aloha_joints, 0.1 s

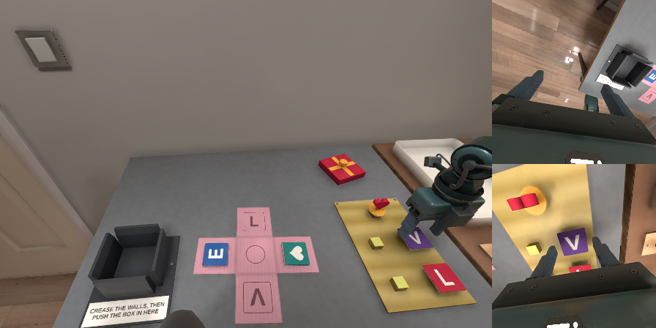R joints 78 97 -94 114 -95 75 -155, 311 -472 850, -1 0 -100, -14 -99 0, 68. L joints 101 74 -84 107 -81 105 -145, 400 371 1035, -1 0 -100, 0 -100 0, 110. Torso joints 364. Base. Camera 112 -20 1301, 74 -18 -65, -24 -97 0
[1.768, 1.287, -1.464, 1.876, -1.419, 1.838, -2.529, 1.00, 1.360, 1.696, -1.649, 1.985, -1.658, 1.303, -2.706, 0.61, 0.364, 0.000, 0.000, 0.000]

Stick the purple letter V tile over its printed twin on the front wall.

[1.767, 1.287, -1.464, 1.876, -1.419, 1.838, -2.529, 1.00, 1.348, 1.692, -1.659, 1.985, -1.666, 1.284, -2.700, 0.59, 0.364, 0.000, 0.000, 0.000]
